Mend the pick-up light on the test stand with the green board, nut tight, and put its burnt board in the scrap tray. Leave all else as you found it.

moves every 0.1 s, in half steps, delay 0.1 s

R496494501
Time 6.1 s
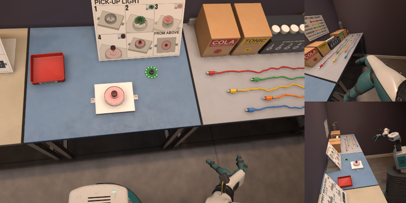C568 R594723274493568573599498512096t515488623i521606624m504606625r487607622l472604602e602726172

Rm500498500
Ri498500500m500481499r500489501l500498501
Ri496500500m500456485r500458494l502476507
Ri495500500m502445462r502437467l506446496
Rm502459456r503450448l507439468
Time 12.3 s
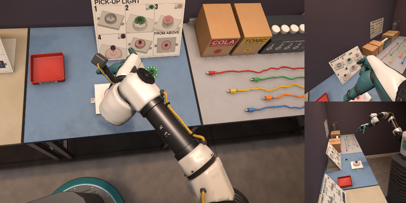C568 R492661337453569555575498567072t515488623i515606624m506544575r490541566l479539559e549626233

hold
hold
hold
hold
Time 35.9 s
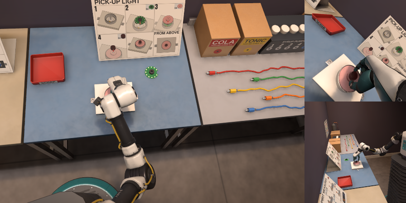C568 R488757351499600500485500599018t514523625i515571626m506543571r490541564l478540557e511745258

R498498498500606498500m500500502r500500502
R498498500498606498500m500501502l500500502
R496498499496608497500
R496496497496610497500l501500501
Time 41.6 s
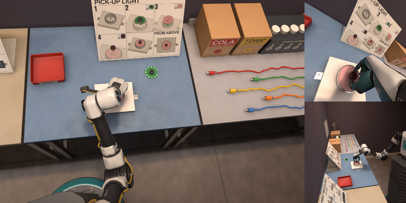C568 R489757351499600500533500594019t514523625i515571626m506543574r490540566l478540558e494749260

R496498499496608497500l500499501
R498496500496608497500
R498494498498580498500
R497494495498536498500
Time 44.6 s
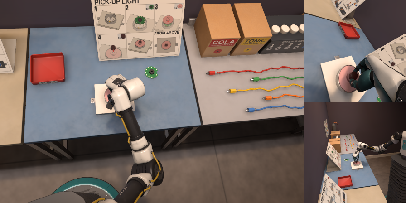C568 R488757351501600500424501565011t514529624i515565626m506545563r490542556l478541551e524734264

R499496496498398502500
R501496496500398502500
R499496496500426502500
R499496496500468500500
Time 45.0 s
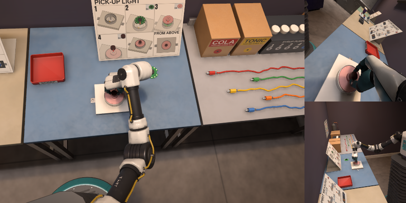C568 R488757351500600500400500495011t514529624i515564626m506545562r490542556l478541551e513727279

hold
hold
R501496496500504498500t502513497i502487496r500501499
R498496498500510498500t501506499i501494499
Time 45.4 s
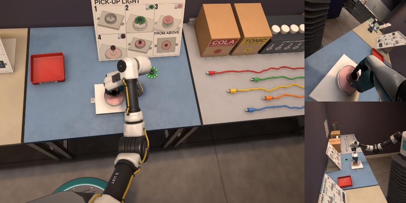C568 R488757351499600500402499481011t514528624i515564626m506545562r490542556l478541551e510725282

R499496496500528500500t500499500i500501500r500499500
R501496496500548500500t501498500i500503500r500499500
R500496498500574498500t501496500i500505500
R500496498500594500500t501495500i500506500m500500502r500500503l500499502
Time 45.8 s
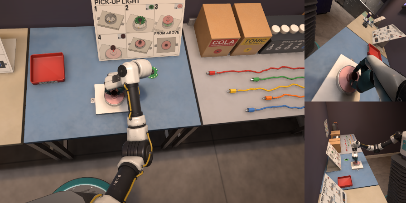C568 R488757351500600500400500500014t514527624i515566626m506545562r490542556l478541551e515728278

R498496498502602500500t501497500m500498507r500499504l501498505
R498496498502604500500i500502499m500498508r500499507l500499504
R496496499502604500500i500499499m500499507
R496496499502602500500i500499500m500501505r500499504l500500502
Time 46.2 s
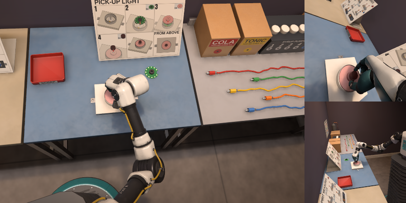C568 R489757351500600499426501568019t515523624i515572626m506543568r490541561l478540555e525734263

R496496499500602500500r500500502
R498498500500604498500r500500502
R498498500500606498500m500500501l500500502
R496498497498608498500m500500501
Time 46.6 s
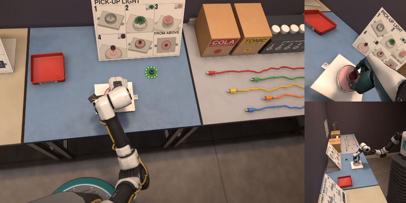C568 R489757351499600500504500600020t515523624i515571626m506544573r490540565l478540557e501748259

R496496497498610498500
R496496499498610498500l501500501
R496498499496608497500
R498496498496608497500
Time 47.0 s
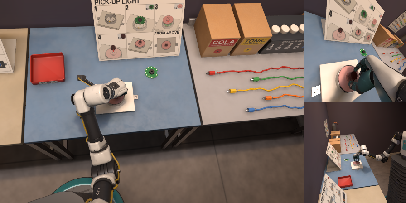C568 R488757351498600501576501566020t515523624i515571626m506543574r490540566l479540559e478745266

R498494498498580498500
R496494497498538498500
hold
hold
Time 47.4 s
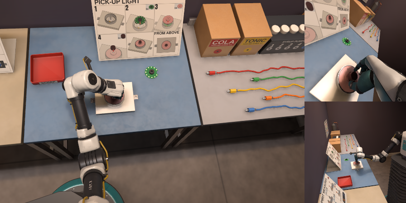C568 R488757351499600500597500525020t515523624i515571626m506543574r490540566l479540559e473741272

Rt500501500i500498500
Rt500505500i500494500
hold
Rt500504500i500494500
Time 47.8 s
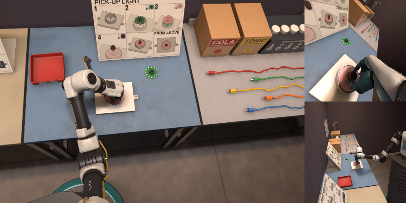C568 R488756351500600500597500524015t515525624i515568626m506543574r490540566l479540559e473740272

Rt500504500i500498499
Rt500504500
Rt500502499i501494498
Rt500507498i501488498m500500498r500500498l500500499
Rt501512496i502483496m500500497r500500497l500500497
R498496498500488500500t501513496m500500497
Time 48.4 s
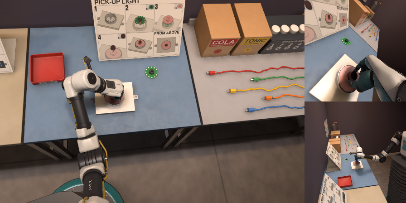C568 R488756351500600500597500524011t515528624i515565626m506544573r490540565l479540559e473740272

R498496498500470500500t501514496i503484495m500500497r500500497l501500498
R498496498502440500500m500500497r500500497l501501498
R498496498502412500500m500500497l501501498
R498496498500394500500m500500497r500500497l500500498
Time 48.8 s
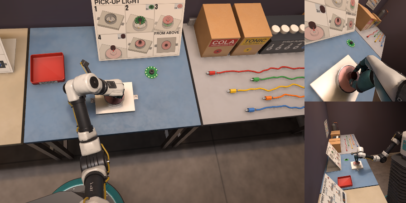C568 R488757351500600500588500547010t515528624i515564626m506544569r490540562l479540556e476744268

R498496498500390500500m500500497l500500498
R498496498502392500500m500500497r500501497l500500498
R498496498502398502500
R497496495500398502500m500501497l500501498
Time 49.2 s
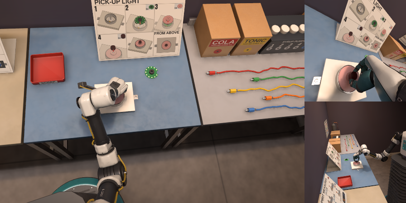C568 R489756351501600500528500596011t515528624i516564626m507544566r490540559l479540553e495748260

R497496495500398502500r499501499
R499498496500400502500
R499498496500400502500
R499496496498400502500r500501499
